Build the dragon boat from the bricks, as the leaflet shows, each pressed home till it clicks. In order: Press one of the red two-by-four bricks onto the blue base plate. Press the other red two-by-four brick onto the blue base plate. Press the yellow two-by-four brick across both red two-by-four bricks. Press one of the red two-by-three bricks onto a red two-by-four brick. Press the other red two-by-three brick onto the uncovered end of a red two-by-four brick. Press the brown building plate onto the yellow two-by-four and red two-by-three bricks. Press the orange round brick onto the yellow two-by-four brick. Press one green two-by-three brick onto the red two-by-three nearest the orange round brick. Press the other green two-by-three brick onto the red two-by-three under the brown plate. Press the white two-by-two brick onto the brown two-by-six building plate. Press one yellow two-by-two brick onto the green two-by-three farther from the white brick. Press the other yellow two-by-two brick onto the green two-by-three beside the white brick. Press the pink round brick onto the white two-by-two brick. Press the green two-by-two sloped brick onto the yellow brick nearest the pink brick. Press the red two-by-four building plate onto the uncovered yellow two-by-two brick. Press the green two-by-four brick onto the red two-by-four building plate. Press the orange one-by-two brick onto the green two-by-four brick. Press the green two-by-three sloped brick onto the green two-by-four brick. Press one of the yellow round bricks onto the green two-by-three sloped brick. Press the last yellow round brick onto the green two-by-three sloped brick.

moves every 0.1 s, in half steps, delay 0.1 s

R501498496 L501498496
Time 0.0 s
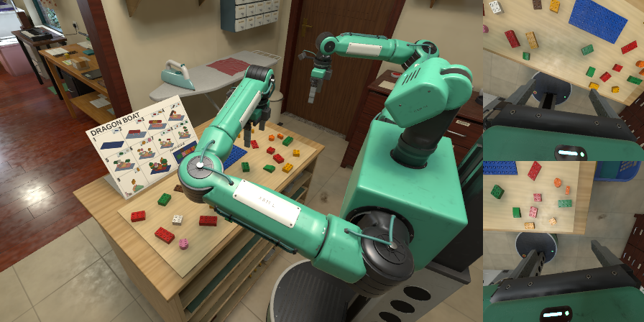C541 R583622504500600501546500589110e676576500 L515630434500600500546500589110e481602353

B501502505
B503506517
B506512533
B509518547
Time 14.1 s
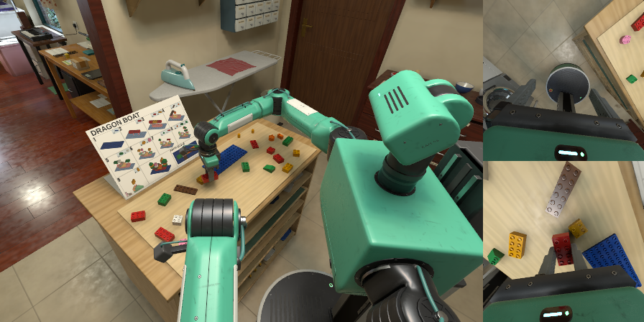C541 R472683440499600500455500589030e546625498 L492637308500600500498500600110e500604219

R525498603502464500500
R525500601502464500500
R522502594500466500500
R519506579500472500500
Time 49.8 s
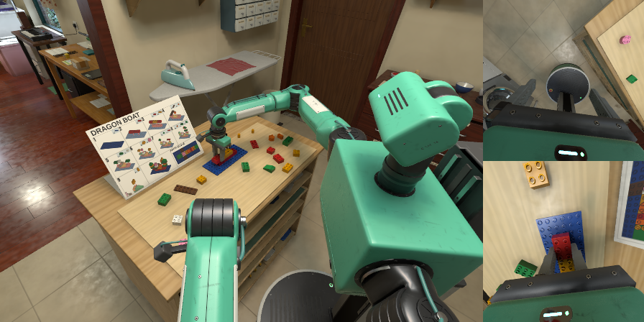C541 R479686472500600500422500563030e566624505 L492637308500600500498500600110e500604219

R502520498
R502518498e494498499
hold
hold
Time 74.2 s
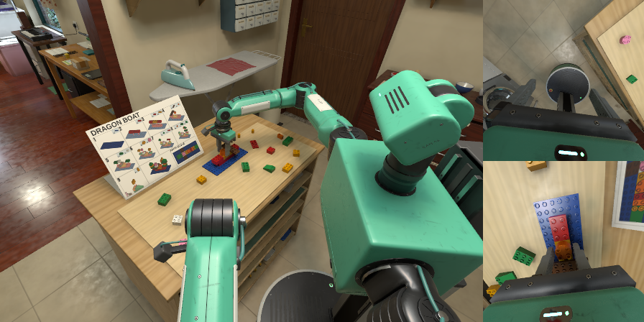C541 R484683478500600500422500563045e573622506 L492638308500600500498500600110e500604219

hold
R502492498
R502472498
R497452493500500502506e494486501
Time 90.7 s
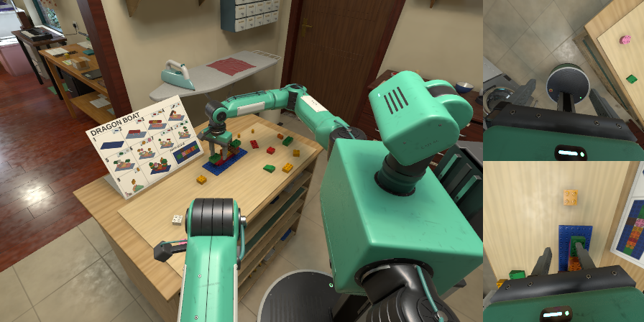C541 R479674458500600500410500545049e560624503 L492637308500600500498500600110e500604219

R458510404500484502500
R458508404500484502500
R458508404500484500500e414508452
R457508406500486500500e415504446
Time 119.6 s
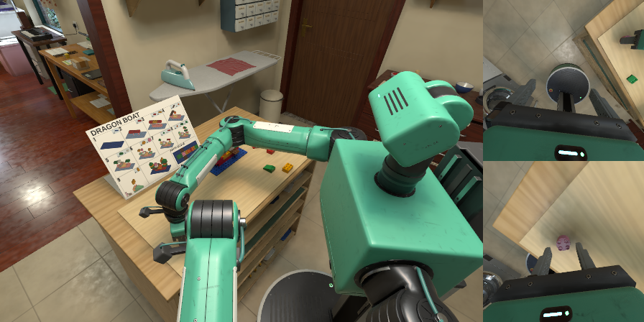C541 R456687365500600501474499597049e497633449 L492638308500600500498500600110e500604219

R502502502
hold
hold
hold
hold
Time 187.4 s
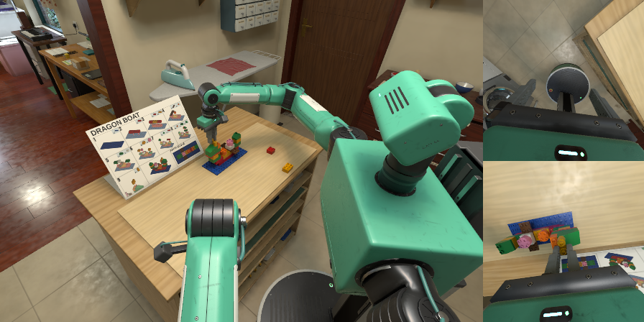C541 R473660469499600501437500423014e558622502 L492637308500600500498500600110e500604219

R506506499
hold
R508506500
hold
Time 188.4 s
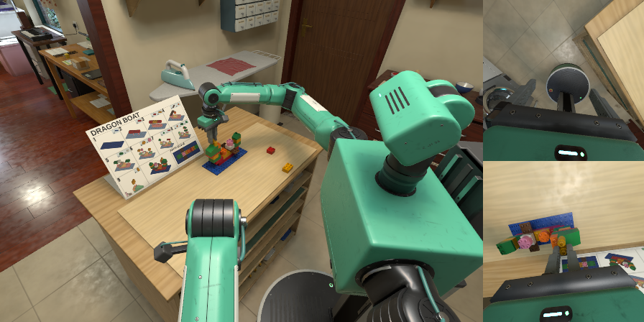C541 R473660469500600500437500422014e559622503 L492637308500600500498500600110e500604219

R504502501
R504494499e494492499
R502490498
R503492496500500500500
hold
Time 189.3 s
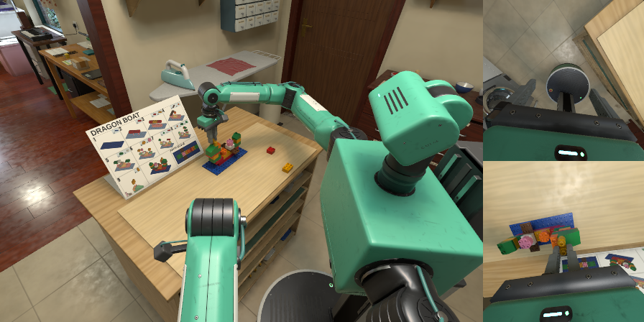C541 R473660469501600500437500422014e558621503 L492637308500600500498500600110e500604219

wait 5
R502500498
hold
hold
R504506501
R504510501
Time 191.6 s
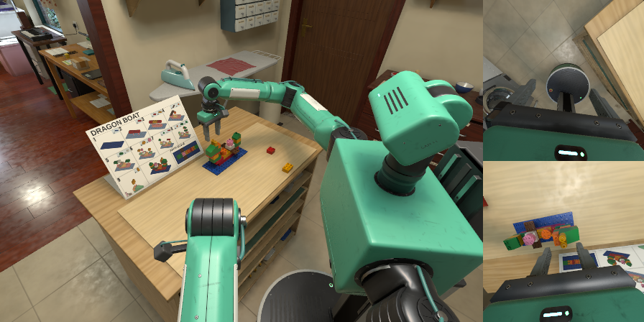C541 R473652469500600500437500422062e557620502 L492637308500600500498500600110e500604219

R508422502
R513452507
R517478507
R513494505
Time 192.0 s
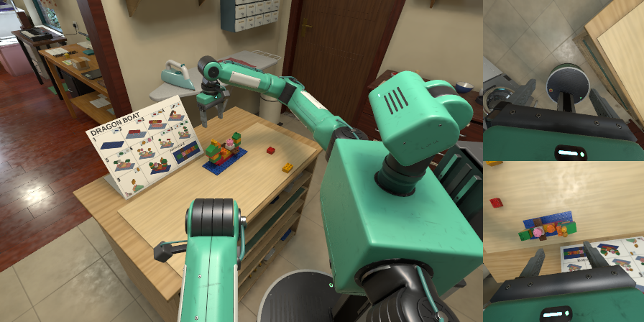C541 R475635470500600500437500422080e555616502 L492637308500600500498500600110e500604219

hold
hold
hold
hold
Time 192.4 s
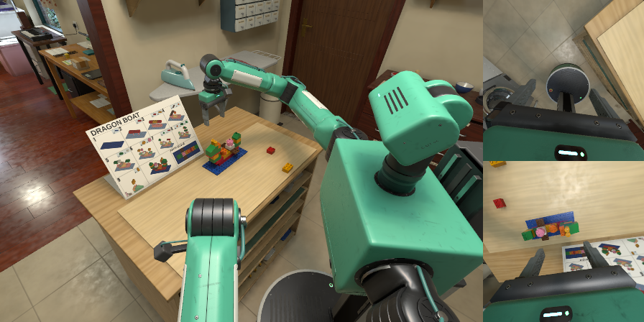C541 R477635471500600500437500422080e556616502 L492637308500600500498500600110e500604219

hold
hold
hold
hold
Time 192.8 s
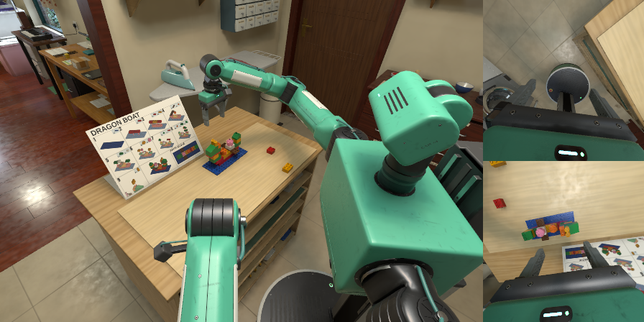C541 R477635471500600500437500422080e556616502 L492637308500600500498500600110e500604219

hold
hold
hold
hold
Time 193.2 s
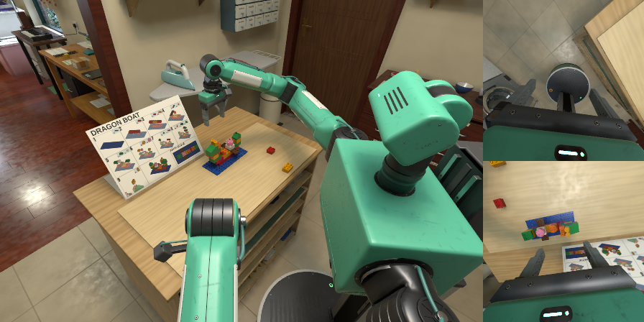C541 R476635471500600500437500422080e556616502 L492637308500600500498500600110e500604219

done
